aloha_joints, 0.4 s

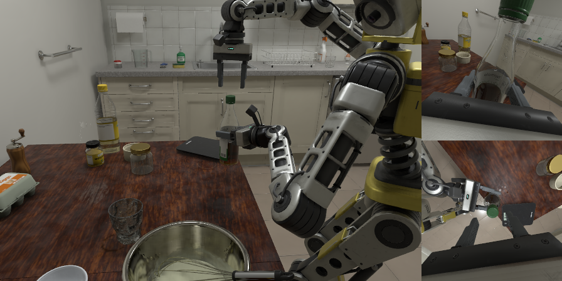R joints 128 -16 -119 55 -38 85 133, 439 116 1086, 0 0 -100, 96 26 0, 60. L joints 12 42 -50 131 -31 -53 -114, 452 112 921, 95 -24 -18, -25 -97 0, 64. Torso joints 385. Camera -11 911 1261, 51 -77 -38, -83 -56 1
[0.208, 0.728, -0.867, 2.290, -0.539, -0.920, -1.983, 0.58, 2.233, -0.277, -2.068, 0.958, -0.660, 1.479, 2.323, 0.55, 0.385]

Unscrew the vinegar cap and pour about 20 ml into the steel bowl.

[0.210, 0.729, -0.866, 2.294, -0.537, -0.923, -1.985, 0.49, 2.173, -0.258, -2.074, 1.041, -0.722, 1.392, 2.365, 0.44, 0.385]
